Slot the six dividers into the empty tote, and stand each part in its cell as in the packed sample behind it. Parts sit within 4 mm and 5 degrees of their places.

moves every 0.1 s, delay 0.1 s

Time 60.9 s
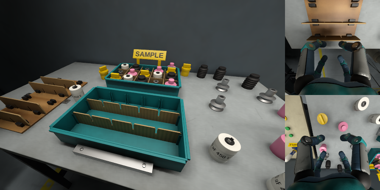C536 R605520283500600500445500583056t500466623i534500623m500535623r466500624e642469220 L388543303500600500584500554046t500530623i529500623m500471623r471500623e358446254 E514537

hold
hold
hold
hold
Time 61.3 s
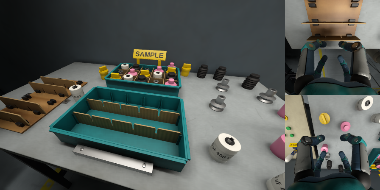C536 R606520282500600500445500583056t500466623i534500623m500535623r466500624e642469219 L388543303500600500584500554046t500530623i529500623m500471623r471500623e358446254 E514537

hold
R500499500 L502508502t500495500i495500500m500505500r505500500
L504517504
L503522504t500495500i495500500m500505500r505500500
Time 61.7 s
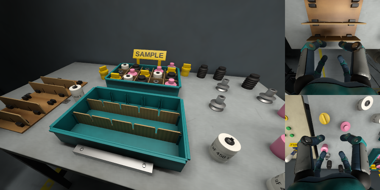C536 R606520283500600500445500583056t500466623i534500623m500535623r466500624e642469220 L389546304500600500584500554041t500527623i528500623m500473623r472500623e358449257 E514537

L501522502t500495500i495500500m500505500r505500500
L500519500t500495500i495500500m500505500r505500500
L501515499t500495500i495500500m500505500r505500500
L500510500500499500500t500495500i494500500m500505500r506500500
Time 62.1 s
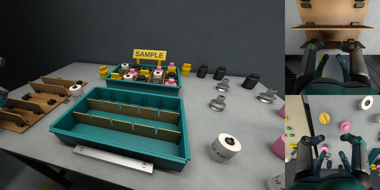C536 R606520283500600500445500583056t500466623i534500623m500535623r466500624e642469220 L389555305500600500584500554029t500521623i522500623m500478623r478500623e358454261 E514537

L500506500t500495500i494500500m500505500r506500500
L500503499t500495500i494500500m500505500r506500500
L500500499t500495500i494500500m500505500r506500500
Lt500495500i494500500m500505500r506500500
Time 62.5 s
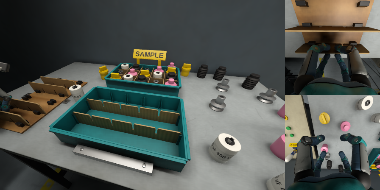C536 R606520283500600500445500583056t500466623i534500623m500535623r466500624e642469220 L389558305500600500584500555018t500515623i515500624m500484623r485500624e358455262 E514537

Lt500495500i494500500m500505500r506500500
Lt500495500i494500500m500506500r506500500
Lt500495499i493500499m500506499r507500499
Lt500499500i498500499m500506500r501500499
